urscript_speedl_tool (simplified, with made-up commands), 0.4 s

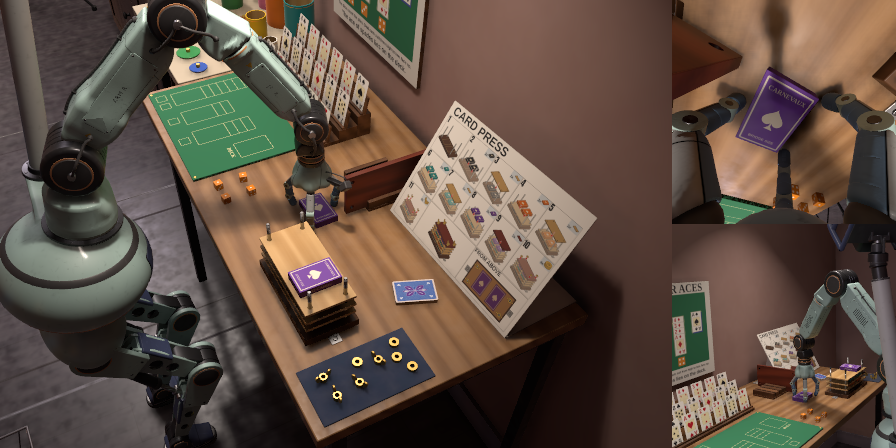R -56 1061 1112, 0 100 0, -89 0 -47, 94, tips 0 -56 147, 48 28 147, -47 27 146. Base. Camera 1079, 0 71 71, 100 0 0

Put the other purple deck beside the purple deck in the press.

speedl(in_tool([0.000, 0.000, 0.000, 0.00, 0.00, 0.00]), a=5)
rq_move(132)
set_thumb([0.000, 0.022, 0.000])
set_index([-0.033, -0.020, 0.001])
set_middle([0.033, -0.019, 0.000])
set_base([0.000, 0.000, 0.000])
